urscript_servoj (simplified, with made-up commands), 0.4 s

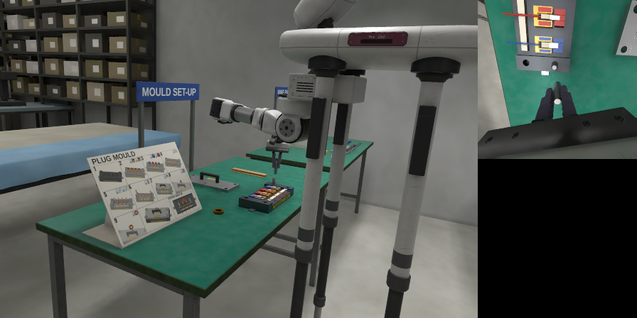R joints 9 95 98 108 88 81 -43, 468 -424 128, 1 0 -100, 96 29 1, 15. Torso joints 683. Base. Camera -156 1115 523, 47 -86 -22, -87 -49 6
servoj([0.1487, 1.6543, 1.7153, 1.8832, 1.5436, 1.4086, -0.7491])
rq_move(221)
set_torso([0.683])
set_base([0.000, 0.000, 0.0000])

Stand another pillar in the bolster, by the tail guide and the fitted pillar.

servoj([0.1677, 1.6531, 1.7422, 2.1053, 1.5919, 1.3842, -0.9707])
rq_move(255)
set_base([0.000, 0.000, -0.0001])
